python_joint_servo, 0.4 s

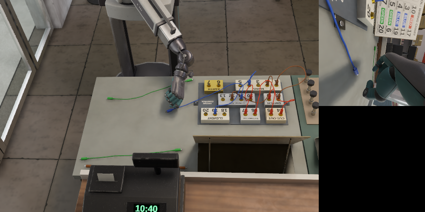R joints -39 69 70 -67 -53 31, 609 244 53, 33 -69 -64, 90 43 0, 12, tips 17 25 104, 18 69 105, 7 36 87, -9 31 79, -18 32 71. Torso joints 696. Base. Camera 1809 494 1484, -63 -15 -76, -13 99 -9
arm.servo_j([-0.686, 1.200, 0.070, -1.162, -0.933, 0.549])
arm.gripper.move(0.012)
arm.move_thumb(0.017, 0.025, 0.104)
arm.move_index(0.018, 0.069, 0.105)
arm.move_middle(0.007, 0.036, 0.087)
arm.move_ring(-0.009, 0.031, 0.079)
arm.move_little(-0.018, 0.032, 0.071)
torso.move(0.696)
base.move(0.000, 0.000, 0.000)

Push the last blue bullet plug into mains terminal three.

arm.servo_j([-0.684, 1.190, 0.074, -1.163, -0.929, 0.555])
arm.gripper.move(0.011)
arm.move_thumb(0.018, 0.027, 0.104)
arm.move_middle(0.006, 0.036, 0.086)
arm.move_ring(-0.009, 0.031, 0.077)
